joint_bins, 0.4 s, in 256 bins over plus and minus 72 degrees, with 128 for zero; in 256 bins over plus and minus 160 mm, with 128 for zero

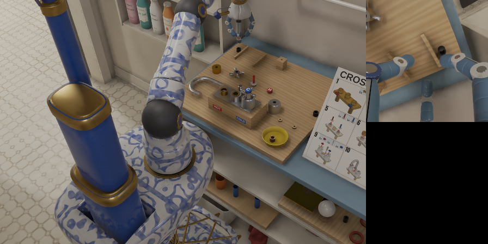R joints -25 58 -25 46 22 78 -23, 665 165 863, 1 0 -100, 87 50 1, 40, tips 0 -28 147, 25 14 147, -24 14 146. Torso joints 432. Base. Camera -485 -652 1799, 49 52 -70, 65 -76 -10

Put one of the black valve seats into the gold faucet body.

131 147 130 105 129 130 136 73 128 128 128 128 128 128 128 128 128 128 128 128 128
